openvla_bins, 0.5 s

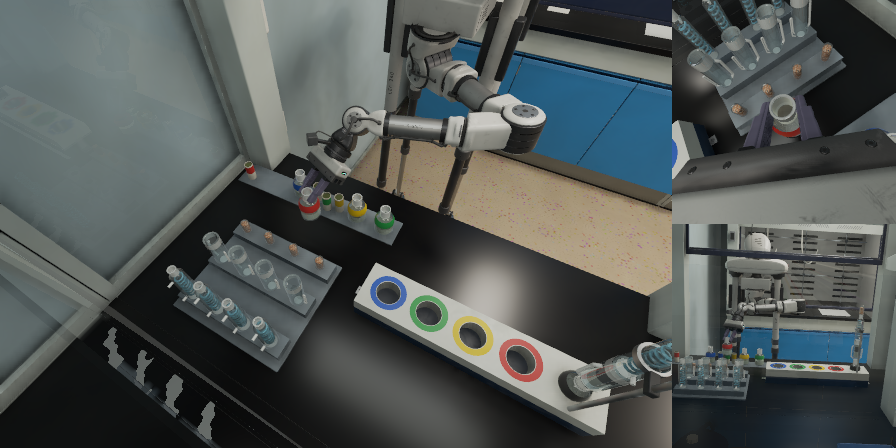R -74 -79 886, -57 76 31, -60 -64 48, 29. Base. Camera 862, -4 -57 -82

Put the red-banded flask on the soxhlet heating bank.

198 182 81 126 106 97 55 128 128 128
